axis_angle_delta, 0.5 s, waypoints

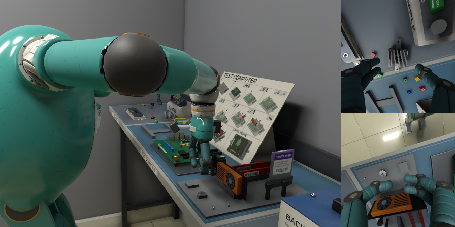R 365 -346 909, -1 -1 -100, 23 97 -1, 21, tips 0 -20 130, 12 18 131, -12 19 131. L 554 397 938, -1 1 -100, 94 -33 -1, 75, tips 0 47 145, 12 -46 146, -12 -46 147. Base. Camera 45 -966 1223, 35 91 -23, 94 -35 2

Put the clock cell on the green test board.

right position: -1.7 -4.2 -1.6; rotation: 0.00 0.00 -1.00 1.5; thumb: 0.0 0.0 -0.1; index: 0.0 0.0 -0.1; middle: 0.0 0.0 -0.1
left position: 0.0 0.0 0.0; gripper: 7.6; thumb: 0.0 0.0 0.0; index: 0.0 0.1 0.0; middle: 0.0 0.0 0.0
base: 0.0 0.0 0.0
